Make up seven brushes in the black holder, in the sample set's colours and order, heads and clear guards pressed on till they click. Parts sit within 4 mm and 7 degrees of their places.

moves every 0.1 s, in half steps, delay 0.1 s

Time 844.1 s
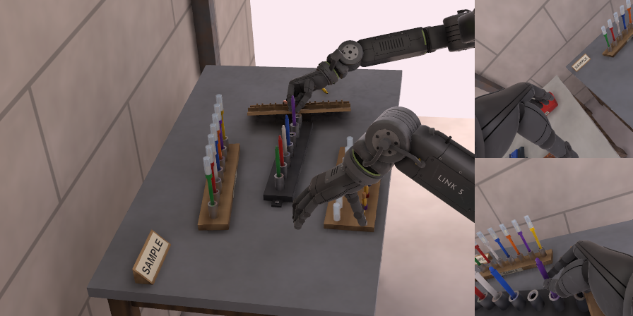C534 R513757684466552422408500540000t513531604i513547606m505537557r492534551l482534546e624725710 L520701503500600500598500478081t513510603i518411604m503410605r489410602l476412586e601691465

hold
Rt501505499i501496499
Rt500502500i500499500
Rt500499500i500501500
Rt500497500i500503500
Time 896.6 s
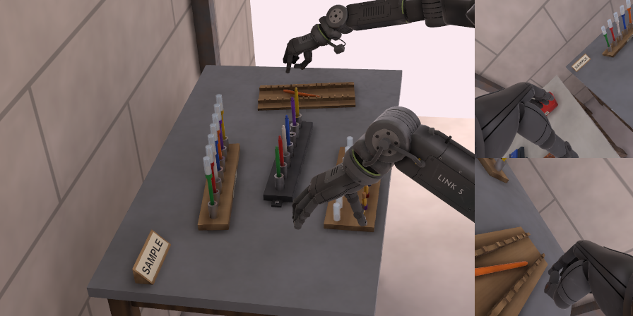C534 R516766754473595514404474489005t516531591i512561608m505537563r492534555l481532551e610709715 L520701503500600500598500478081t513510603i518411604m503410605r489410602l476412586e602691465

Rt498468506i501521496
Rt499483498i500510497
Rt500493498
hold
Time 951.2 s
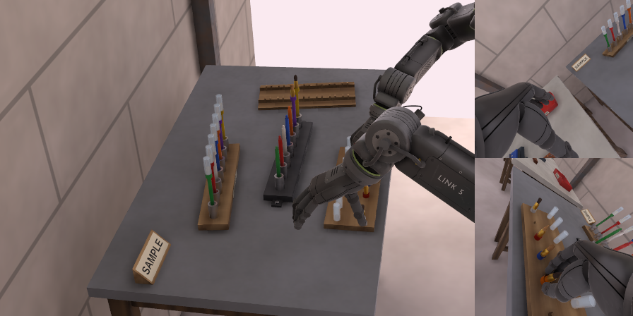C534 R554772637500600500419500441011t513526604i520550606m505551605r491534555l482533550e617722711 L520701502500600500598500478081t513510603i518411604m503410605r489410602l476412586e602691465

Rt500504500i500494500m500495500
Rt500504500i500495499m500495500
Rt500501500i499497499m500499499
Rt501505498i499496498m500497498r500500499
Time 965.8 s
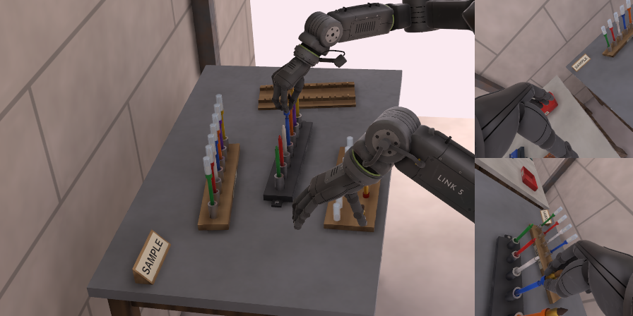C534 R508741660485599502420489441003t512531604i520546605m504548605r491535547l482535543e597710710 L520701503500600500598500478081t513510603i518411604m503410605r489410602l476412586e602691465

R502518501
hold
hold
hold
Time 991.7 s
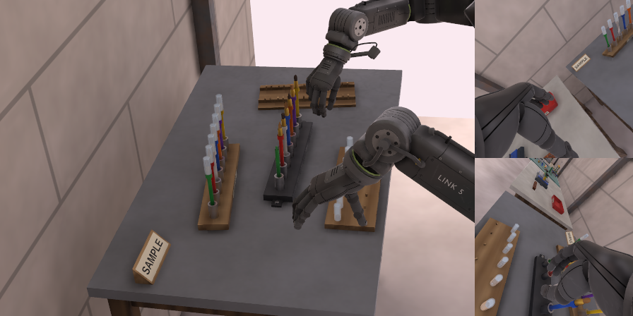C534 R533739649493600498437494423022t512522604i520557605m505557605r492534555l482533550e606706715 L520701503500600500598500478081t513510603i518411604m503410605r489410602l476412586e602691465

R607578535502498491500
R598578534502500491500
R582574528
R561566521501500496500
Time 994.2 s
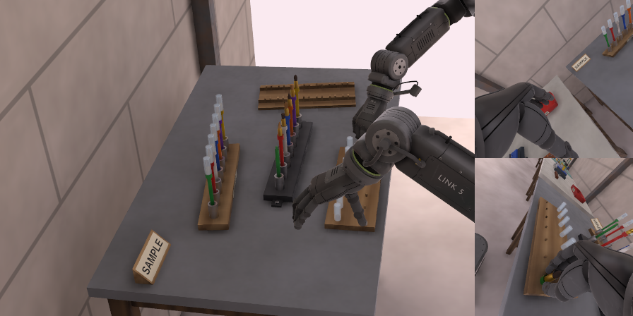C534 R559772659500600500437500422010t512527604i520551605m505549605r492534555l482533550e628704719 L520701503500600500598500478081t513510603i518411604m503410605r489410602l476412586e602691465

Rt500503500i500495500m500495500
Rt500504500i500495500m500495500
Rt500499500i500497500m500499500
Rt501504499i499498499m500497498l501500499
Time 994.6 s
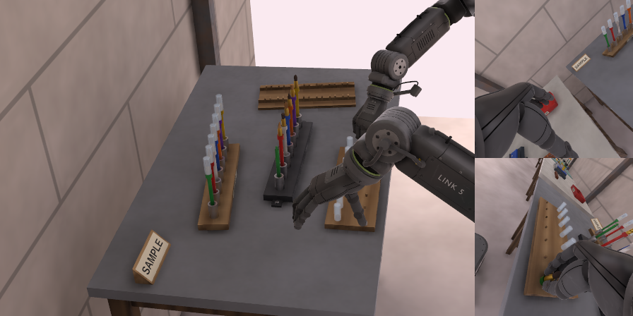C534 R559772659500600500437500422005t512528605i520547606m505546606r492534555l482533550e628704719 L520701502500600500598500478081t513510603i518411604m503410605r489410602l476412586e602691465

Rt501509497i499497498m500496497r500500498l501500498
R502498501
R502476499t501506498i500498499m499497498r500500497l500500498
R498452499m499496498l500500498
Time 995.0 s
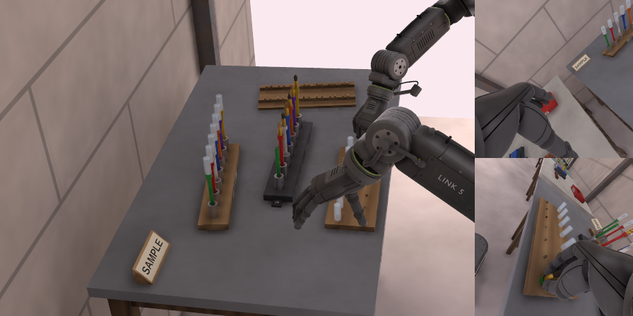C534 R559772659500600500437500422004t513530604i520547605m506546606r492534553l483533548e629704719 L520701503500600500598500478081t513510603i518411604m503410605r489410602l476412586e602691465

R482424488501504502500t500505499i499497499r500500498
R461406477499508504500i499496499m500497499r500500498l500500498
R435404466500512506500e449510497
R415410454500514508500e423528490
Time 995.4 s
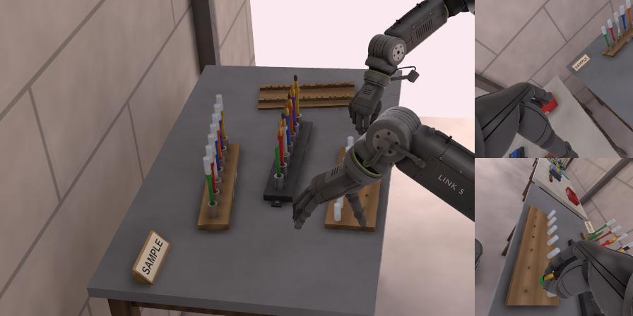C534 R555759656498600500435499424003t513530604i520547605m505545605r492534551l482533546e628701719 L520701503500600500598500478081t513510603i518411604m503410605r489410602l476412586e602691465

R401422448500514508500r499501498l500501499e399538479
R394432444498514509500
R389442441498514509500t500506498i499496498l500501499
R386450437499516511500t500507497m500497498r500501499l500501499
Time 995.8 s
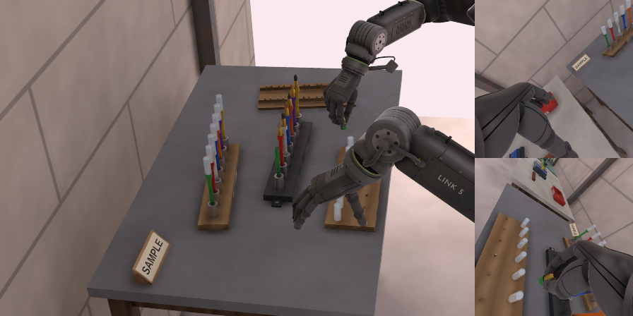C534 R537745648494600500429496430003t513530604i520547606m505545605r491535549l482534545e612707716 L520701503500600500598500478081t513510603i518411604m503410605r489410602l476412586e601691465

R385458436501516510500t500508497i499495498r500501499l500501499
R383464436501516510500r500501499l500501499
R384472438501514510500r500501499l500500499
R389482441501514510500m500496498r500501499
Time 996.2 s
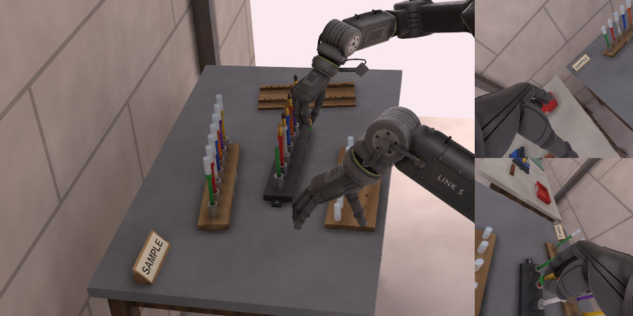C534 R517738637489599501423492437003t512530604i520547605m505545605r491536548l482535544e591712706 L520701503500600500598500478081t513510603i518411604m503410605r489410602l476412586e601691465

R403498447500510508500
R425510458
R454514475
hold
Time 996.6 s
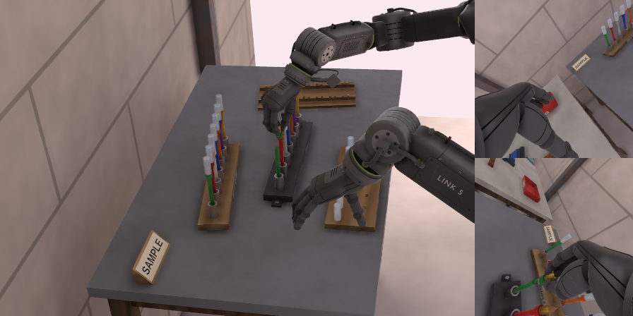C534 R501737628486599502420490441003t512530604i520547605m505545605r492536547l481535543e576713694 L520702502500600500598500478081t513510603i518411604m503410605r489410602l476412586e602691465

Rt501506498m500497498
Rt501504499i499496499m500497499
Rr500499501
Rl501500501
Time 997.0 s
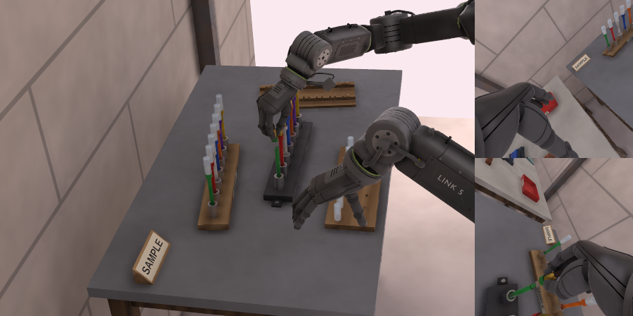C534 R499737627485599502420489441003t513530604i520547605m506545605r492536547l481535543e575714692 L520702502500600500598500478081t513510603i518411604m503410605r489410602l476412586e602691465

R502504501m499498499
R507508502501500502500
R507514502
R507520502
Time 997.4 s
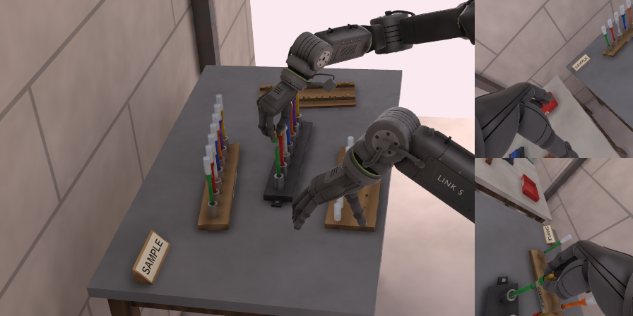C534 R499738627485599502420489441003t513529604i520547605m505545605r492535548l482535544e575714692 L520702502500600500598500478081t513510603i518411604m503410605r489410602l476412586e602691465

R504522501
R502520501
R502518501
R504518501
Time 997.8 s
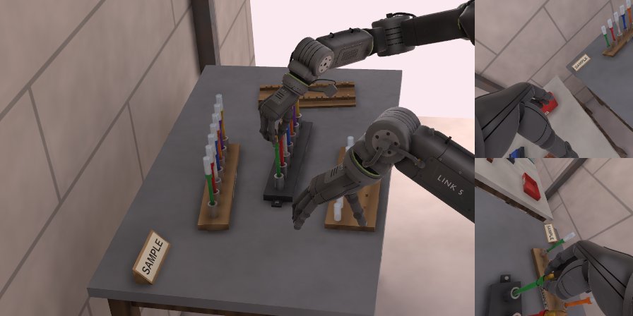C534 R500742627485599502420489441003t513529604i520547605m505544605r492535548l482535544e576716693 L520702502500600500598500478081t513510603i518411604m503410605r489410602l476412586e602691465

R504516501
R504514501t501507498i498495498m500498499
Rt501508498m500497499
Rt502508498i498494498r500501499l500500499
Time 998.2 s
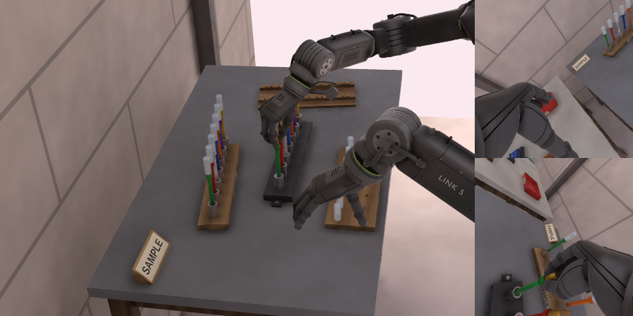C534 R500743627484599502420488441003t512530604i520547605m505544605r492535548l482535544e577717693 L520701502500600500598500478081t513510603i518411604m503410605r489410602l476412586e602691465

Ri499494498m500496498
hold
Rt502509497i499492497m500495497
R503518503t503516494i498489495m500492495
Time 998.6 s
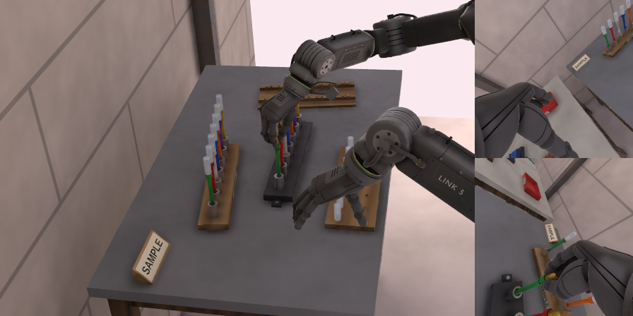C534 R500743627484599502420488441002t512531604i520547605m505545605r492536548l482535543e577717693 L520701502500600500598500478081t513510603i518411604m503410605r489410602l476412586e602691465

R503524505t503518493i497488495m500491495
R503530505
R502534506m499490495
Ri497491496r500500499
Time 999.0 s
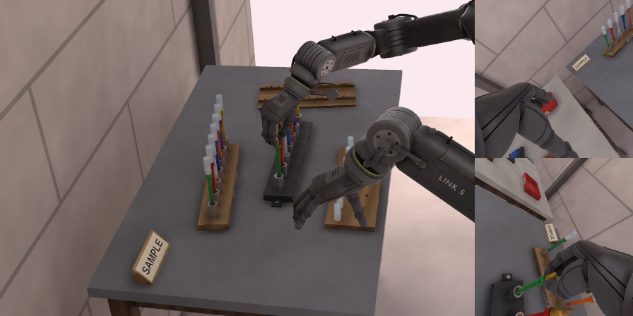C534 R500744628483599501420488441001t511532603i520546605m507546605r492536548l482535543e577717693 L520701502500600500598500478081t513510603i518411604m503410605r489410602l476412586e602691465

hold
R503516503
R502508501
R502506501
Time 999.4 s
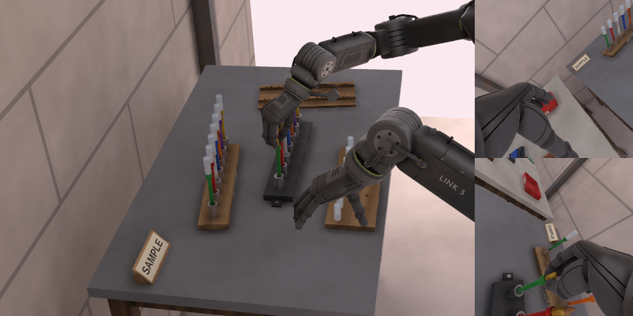C534 R500744628484599502420488441002t511532603i520547605m507546606r492536547l482535543e578718693 L520701502500600500598500478081t513510603i518411604m503410605r489410602l476412586e602691465

R502506501
hold
hold
R502506501500500515500
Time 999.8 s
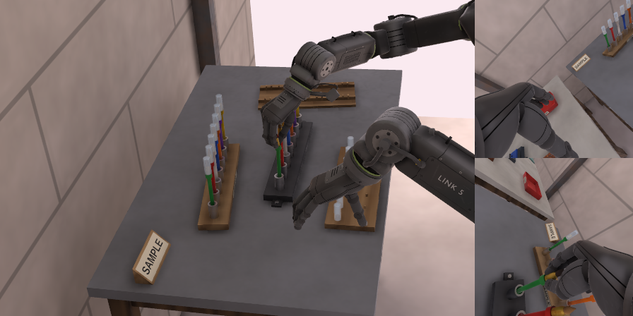C534 R500744628484599502420488441002t511532603i520547605m507546606r492536547l482535543e578717693 L520701502500600500598500478081t513510603i518411604m503410605r489410602l476412586e601691465

R504504501500500529500
R506504500499500527500
hold
hold
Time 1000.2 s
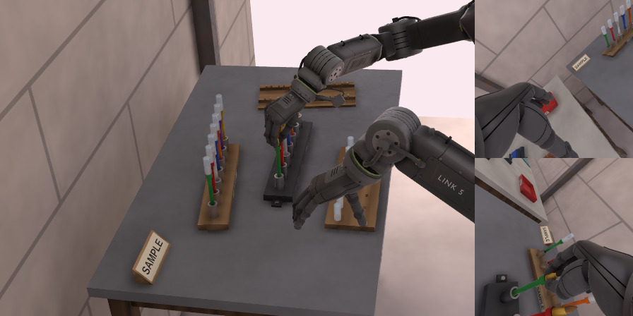C534 R501744628472596502422478441002t511532603i519547605m507546606r492536547l482535543e581720695 L520701503500600500598500478081t513510603i518411604m503410605r489410602l476412586e601691465

hold
hold
Rt502509497i499495498m498494497
Rt501500500i500499500m500499500
Rt500499500i500501500m500501500
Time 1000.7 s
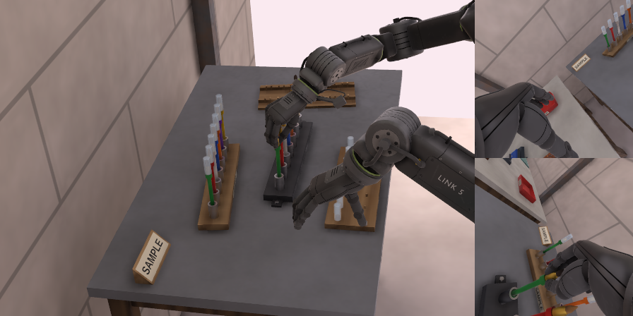C534 R501744628471596501423477441002t510532603i520547605m507546606r492536547l482535543e582720695 L520701502500600500598500478081t513510603i518411604m503410605r489410602l476412586e602691465

Rt500498500i500502500m501502500
Rt500498500i500502500m501503500
Rt500497500i500502500m501503500
Rt501491501i500508500m500511499r500499503l500500502
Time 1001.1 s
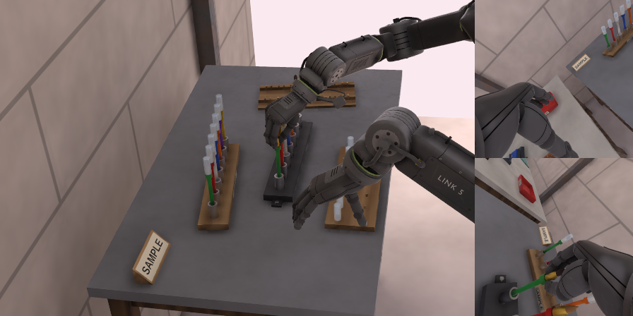C534 R501744628471596501423477441007t510529603i520550605m508549606r492536547l482535543e582720695 L520701502500600500598500478081t513510603i518411604m503410605r489410602l476412586e602691465

Rt502489501i499509500m499509499l500499503
Rt502494501i500506500m498506499r500498506l500498505
Rt501499500i500501500m498501500
R502484499t501501500i501500500m499501500r500500503l500500502
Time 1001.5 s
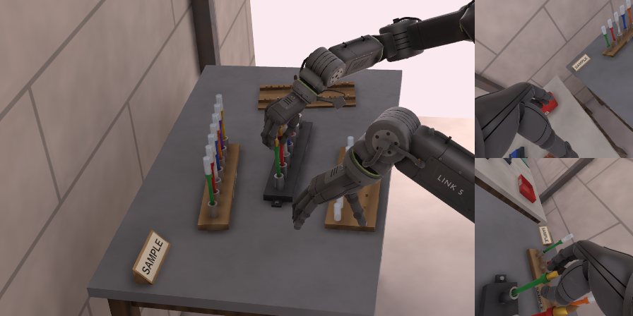C534 R500745628471596501423477441025t512520604i520558605m507557605r492534552l482533547e582720695 L520701502500600500598500478081t513510603i518411604m503410605r489410602l476412586e602691465

R502456499m499501500r500500502l501500501e487474506
R507428494502498499500r500500502l501500501
R517412485501492496500
R536432465502484491500l500500502
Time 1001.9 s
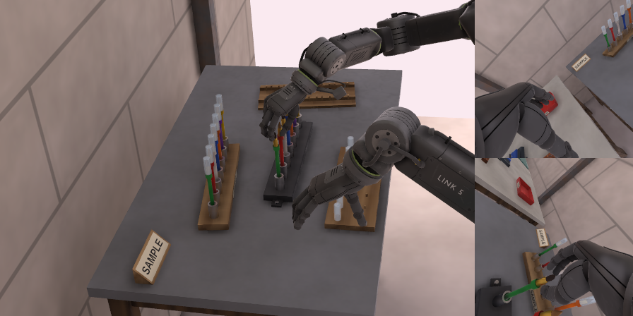C534 R501736627471596502423478440024t513521604i520558605m505558605r492534555l482533549e580717695 L520702502500600500598500478081t513510603i518411604m503410605r489410602l476412586e601691465

R557482441502474485500
R571532427505466480500l500500501
R576562420504462478500
R576576422504460476500
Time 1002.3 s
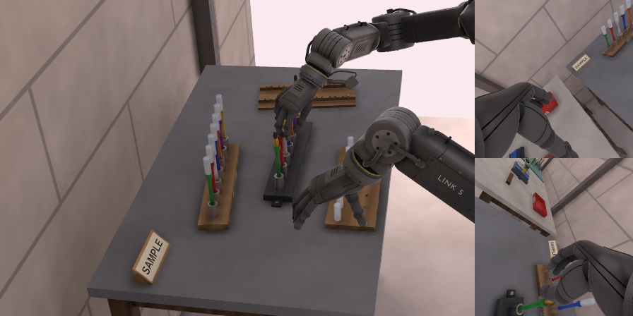C534 R510734617479598500432486428024t513521604i520558605m505558605r492534555l482533550e576714694 L520701502500600500598500478081t513510603i518411604m503410605r489410602l476412586e601691465

R574584422504460476500
R571588427504462478500
R566590430503464479500
R557586441502470483500
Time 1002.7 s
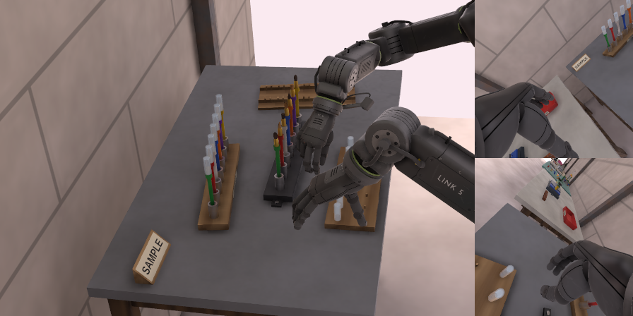C534 R523748604493600500449496414024t513521604i520558605m505558605r492534555l482533550e574719688 L520701502500600500598500478081t513510603i518411604m503410605r489410602l476412586e601691465

R544580455501480487500
R532560471
R519536485499496498500
hold
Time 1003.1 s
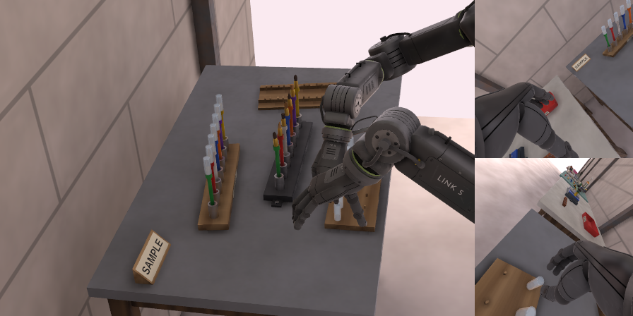C534 R531761596500600500459500409024t513521604i520558605m505558605r492534555l482533550e574725683 L520702502500600500598500478081t513510603i518411604m503410605r489410602l476412586e601691465

hold
hold
hold
hold
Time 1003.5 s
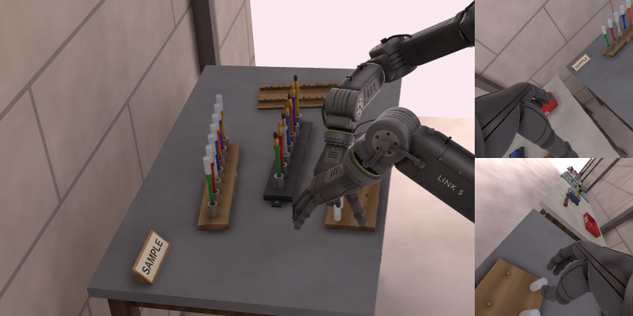C534 R531762596500600500459500409024t513521604i520558605m505558605r492534555l482533550e575726682 L520702502500600500598500478081t513510603i518411604m503410605r489410602l476412586e601691465

R501520504
R501538504
R501546504
R501540502
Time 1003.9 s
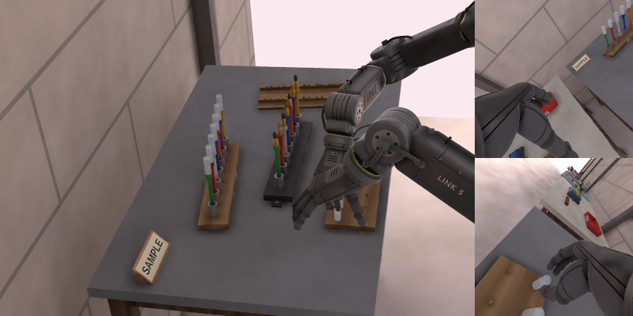C534 R531766596500600500459500409024t513521604i520558605m505558605r492534555l482533550e576727682 L520702502500600500598500478081t513510603i518411604m503410605r489410602l476412586e601691465

R502526501
hold
hold
Rt500502500i499497500m500497500
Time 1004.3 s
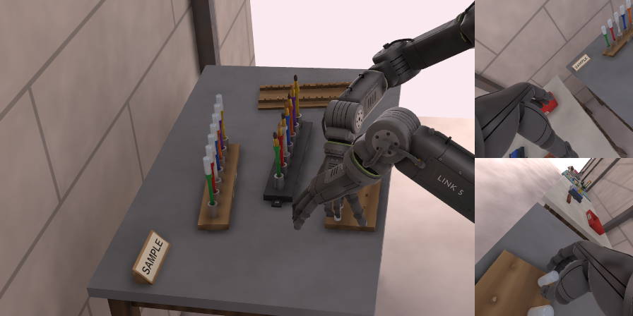C534 R531770596500600500459500409024t513521604i520558605m505558605r492534555l482533550e577729682 L520702502500600500598500478081t513510603i518411604m503410605r489410602l476412586e601691465

Rt500504500i499495500m500495500
Rt500504500i500495500m500495500
Rt500504500i500494500m500495500
Rt500503500i500495500m500495500
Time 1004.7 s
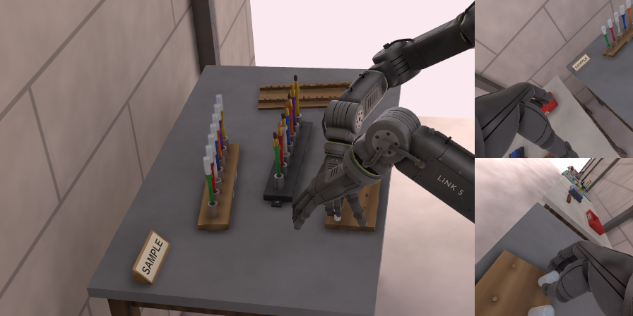C534 R531770596500600500459500409016t513525604i520553605m505553605r492534555l482533550e577729682 L520702502500600500598500478081t513510603i518411604m503410605r489410602l476412586e601691465

Rt500504500i500494500m500495500
Rt500504500i500494500m500495500
Rt499500500i500498500m500499500
Rt500507498i499496498m500497498l500500499
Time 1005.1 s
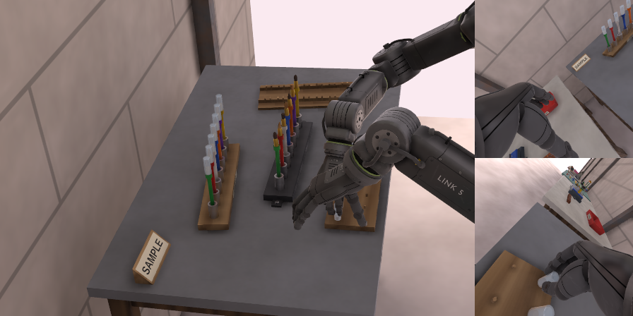C534 R531770596500600500459500409009t513527605i520548606m505549606r492534555l482533550e577729682 L520702502500600500598500478081t513510603i518411604m503410605r489410602l476412586e601691465

Rt501514495i498494497m500494496r500500498l500500498
R501498502t502519493i498492496m499492496l501500498
R501478502t502517494r500500498l501500498
R501454502t502517494i498491497m499491496r500500498l501500498
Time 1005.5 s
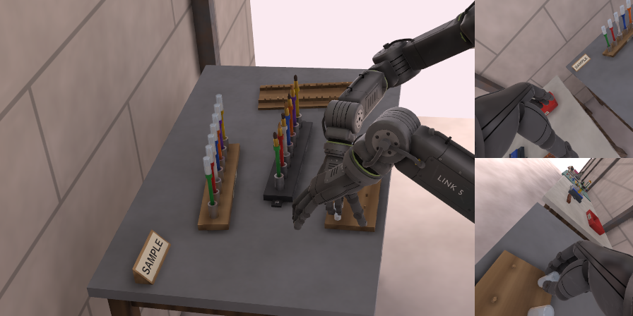C534 R531770596500600500459500409007t513529604i520547605m505549605r492534553l482533548e577729682 L520702502500600500598500478081t513510603i518411604m503410605r489410602l476412586e601691465

R494424508500504500500r500500498e480464512
R484402517501510502500r500500498l500500498e477454516
R471390531499514502500e477444523
R460388544499516502500r500500498l500500498
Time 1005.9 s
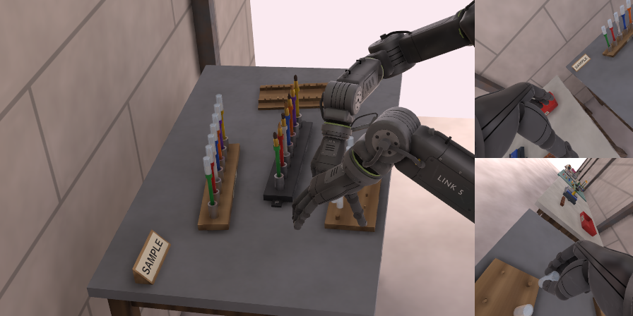C534 R529756598499600500456500410006t513529604i520547606m504548605r492534551l483533546e574724683 L520702502500600500598500478081t513510603i518411604m503410605r489410602l476412586e602691465

R449396557499518502500
R439404566499518502500t501516494r500500498l500501498
R430414573499518502500
R426424578499518502500e493436527
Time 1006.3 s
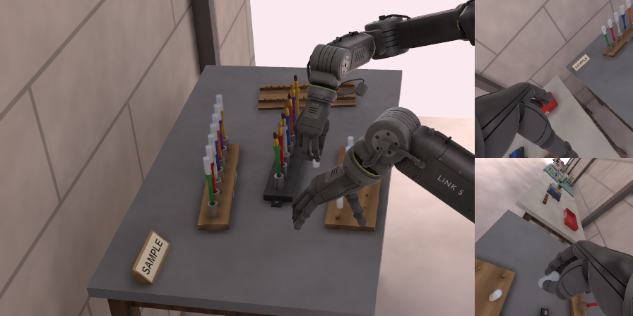C534 R520738608498600499447498415006t513529604i520547606m504548605r492534549l482534544e571715688 L520702502500600500598500478081t513510603i518411604m503410605r489410602l476412586e602691465

R422436581499518502500r499501499l500501499e497438528
R424452580499516502500e500450523
R434474571499512502500
R447496558
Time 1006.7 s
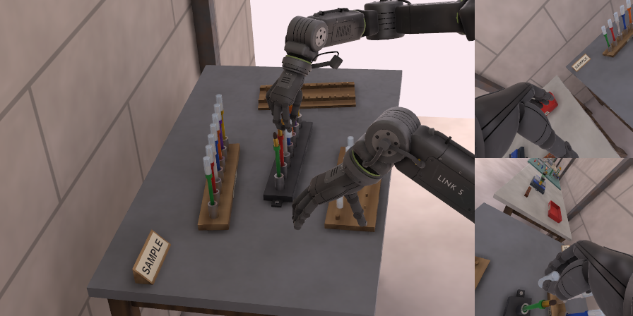C534 R506728621497600498439497421006t513529604i520547606m504548605r491535548l482535543e571705692 L520702502500600500598500478081t513510603i518411604m503410605r489410602l476412586e602691465

R467504538t500516494r500501499
hold
hold
R502502501501500502500
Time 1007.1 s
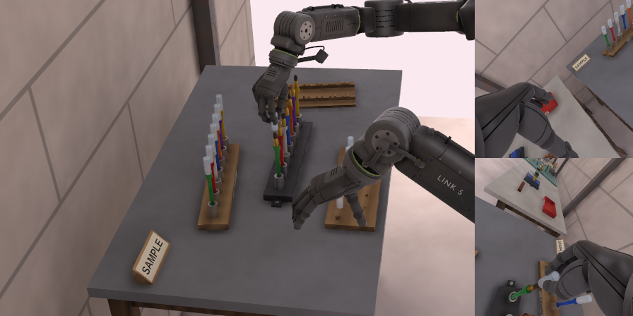C534 R500728627497600498437496422006t513529604i520547606m504548605r491535547l482535543e571703693 L520702502500600500598500478081t513510603i518411604m503410605r489410602l476412586e602691465

hold
hold
R501506498498500499500t501519492i498489495m500490495r500501500
R501514498497500497500t501520492
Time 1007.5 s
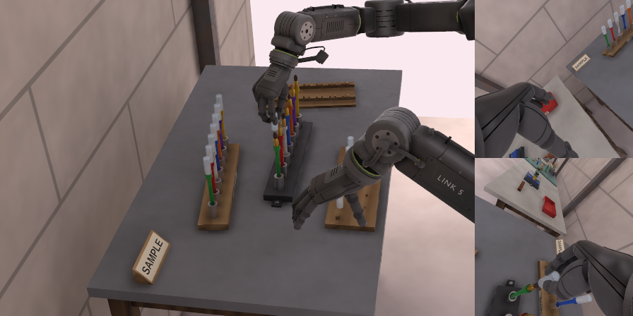C534 R500728627496600498437496422006t513529604i520547606m504548605r491535547l482535543e571704693 L520702502500600500598500478081t513510603i518411604m503410605r489410602l476412586e602691465

R501522498
R502528499
R502534501
R502538501
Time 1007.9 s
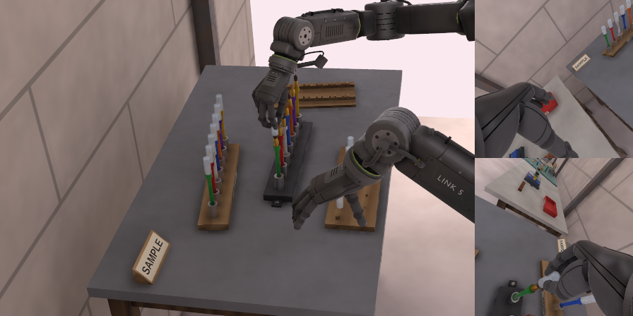C534 R500732627498600497437496422005t512529604i520546605m504548605r492536547l482535543e571705692 L520702502500600500598500478081t513510603i518411604m503410605r489410602l476412586e601691465

R502538501
R502536501
R502532501
R502526501
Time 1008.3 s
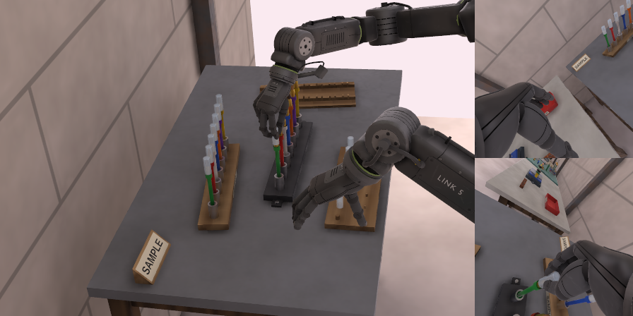C534 R500738627498600497437496422005t512529604i520546605m504548605r492536547l482535543e572708692 L520702502500600500598500478081t513510603i518411604m503410605r489410602l476412586e601691465

R502524501
R504524501
R502524501499500498500
R501518502
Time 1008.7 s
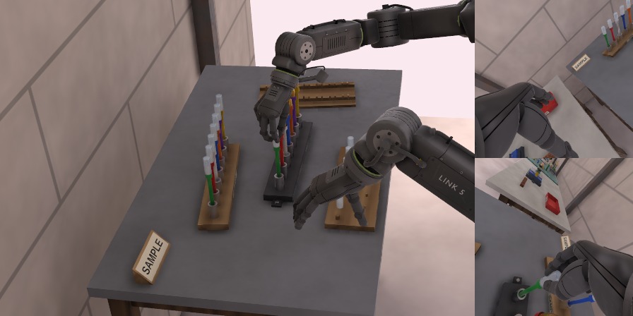C534 R500740627497600496437495422005t512529604i520546604m504548605r492536547l482535543e573710692 L520701502500600500598500478081t513510603i518411604m503410605r489410602l476412586e602691465

R501504502
R502492501
R502486501
R502482501m501488495
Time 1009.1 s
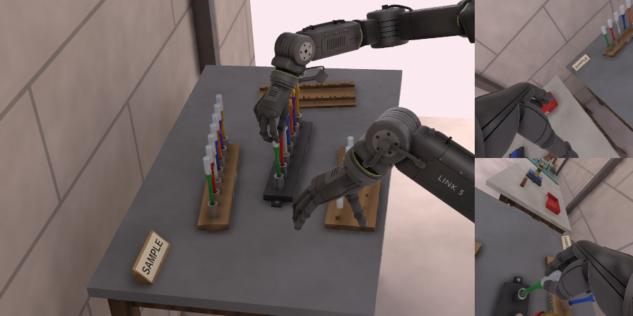C534 R500740627498600496437496422005t512529604i520545604m504549605r492536547l482535543e573710692 L520702502500600500598500478081t513510603i518411604m503410605r489410602l476412586e602691465

R502484501
hold
hold
hold
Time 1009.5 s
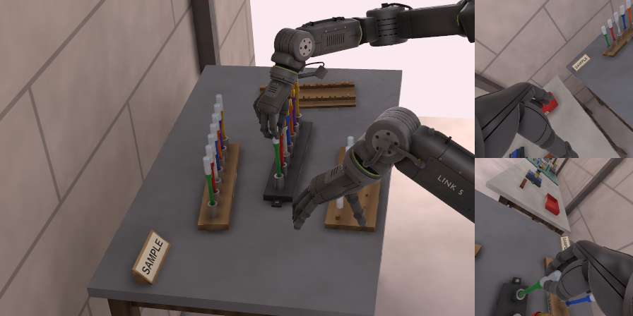C534 R500738627498600496437496422005t512529604i520545604m506549606r492536547l482535543e572709692 L520701502500600500598500478081t513510603i518411604m503410605r489410602l476412586e601691465

R502512499
R502522499502500499500t502515495i498494498m499491496
R502522499t501505499i499498500m500497499
Rt500499500i500501500m500501500
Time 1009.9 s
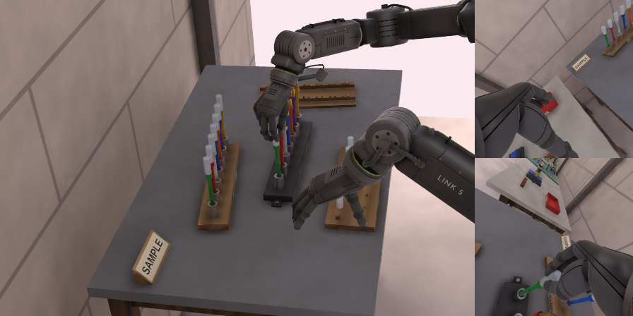C534 R500740627498600497437497422006t512529604i520546605m505550606r492536547l482535543e572709692 L520701502500600500598500478081t513510603i518411604m503410605r489410602l476412586e601691465

Rt500499500
Rt500499500i500502500m500502500
Rt500498500i500503500m500502500
Rt500495500i500507500m500506500r500499501l500500501
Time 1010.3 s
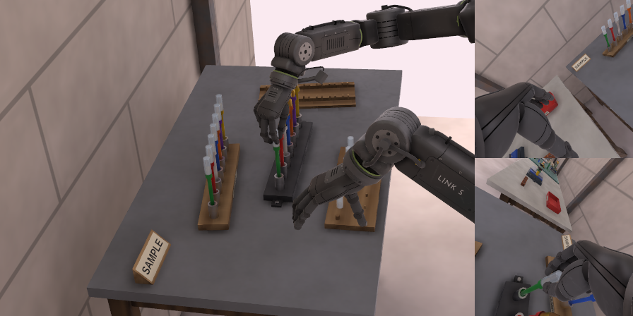C534 R500741627498600497437497422010t511526604i520548605m505552606r492536547l482535543e572710692 L520702502500600500598500478081t513510603i518411604m503410605r489410602l476412586e602691465

Rt501493500i500510500m500508499r500500503l501498502
Rt501495500m500505499r500498505l500498504
Rt501498500r500499503l500499503
R502496501r500498503l500500502
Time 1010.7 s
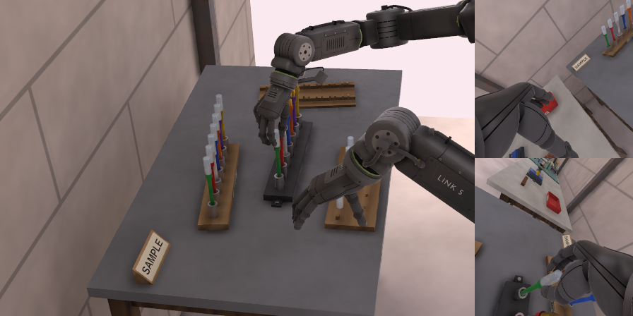C534 R500741627498600497437497422025t512520604i520557605m506559605r492535551l482533546e572710692 L520702502500600500598500478081t513510603i518411604m503410605r489410602l476412586e601691465

R502472501r500499503l500500501
R506446498l500500501
R516428491l500500501
R534432480r500500501l501500501
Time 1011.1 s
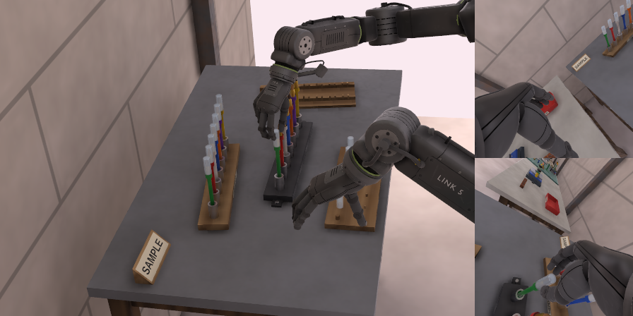C534 R501735627498600497437497422025t512521604i520558605m505558605r492533554l482533547e572708692 L520702503500600500598500478081t513510603i518411604m503410605r489410602l476412586e601691465

R558472468502500499500r500500501l501500501e506484513
R575520457l500500501
R584560450501500498500l500500502
R586580450
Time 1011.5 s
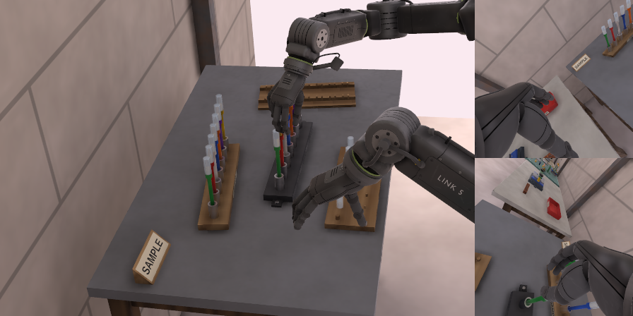C534 R510732621498600498437498422025t512521604i520558605m505558605r492533555l482533549e572705694 L520702502500600500598500478081t513510603i518411604m503410605r489410602l476412586e601691465

R584588450501500498500
R581590453
R573590457501500498500
R566590461
